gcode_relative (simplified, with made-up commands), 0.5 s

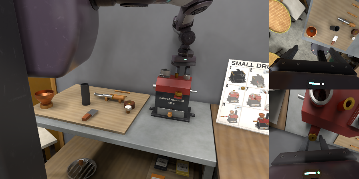R 595 -441 148, -1 2 -100, -18 98 2, 34. L 462 211 353, 0 0 -100, 0 -100 0, 110. Base. Camera -337 -254 439, 93 5 -36, 6 -100 2

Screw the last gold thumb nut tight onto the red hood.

T1 G91 G1 X0.0 Y-0.3 Z0.0 A0.4 B0.2 C7.4 S19.5
T2 G91 G1 X-0.1 Y-0.2 Z0.1
